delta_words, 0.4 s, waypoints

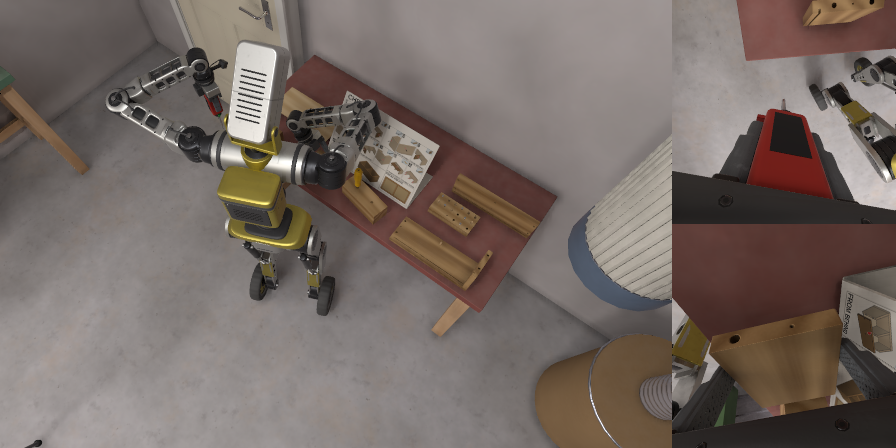R -95 1509 1007, 37 88 -28, 61 0 79, 100. L -466 1269 1102, 0 100 0, 55 0 -83, 42. Base. Camera 1580, -2 90 43, 100 2 0

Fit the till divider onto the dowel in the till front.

R up 154 near 1 tipaway 0 close 10 L up 1 close 10 B500500500
